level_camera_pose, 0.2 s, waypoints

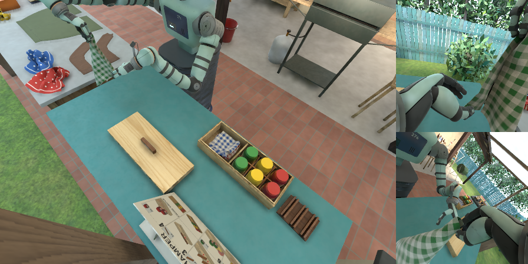R -471 503 821, 14 99 -6, 90 -15 -42, 0, tips 11 39 102, 18 47 104, 3 46 104. L -378 648 785, -72 58 38, 46 -1 89, 27, tips 13 -20 104, 18 -60 105, 4 -60 105. Base. Camera 1646, 6 83 55, 100 -7 0
R382626455514599494590485458000t500500500i500500500m500500500 L406662446428558538546499589027t500500500i500500500m500500500 B500500500

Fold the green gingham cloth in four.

Rt502504498i500496498 L404664447429557541549499587028t500501500i500499500
